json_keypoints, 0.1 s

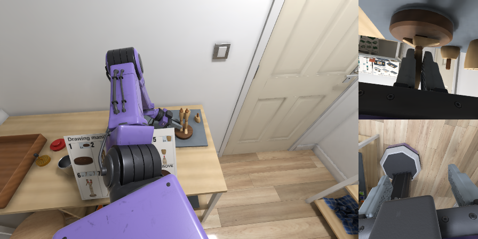R 435 -300 371, 0 0 -100, 0 -100 0, 94. L 353 568 79, 71 -36 -61, 45 89 0, 15. Base. Head 62 47. Camera 88 71 722, 32 61 -73, 88 -47 0
{"right": {"points": [435.0, -300.2, 490.9, 435.1, -243.2, 370.9, 435.1, -357.2, 370.9]}, "left": {"points": [268.5, 611.5, 152.1, 361.1, 584.0, 78.8, 345.4, 552.9, 78.8]}, "base": [0.0, 0.0, 0.000], "head": [1.082, 0.813]}

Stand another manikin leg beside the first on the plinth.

{"right": {"points": [434.9, -300.2, 490.9, 435.0, -243.2, 371.0, 435.0, -357.2, 370.9]}, "left": {"points": [268.8, 611.3, 148.6, 358.0, 577.5, 75.2, 348.9, 559.4, 75.2]}}
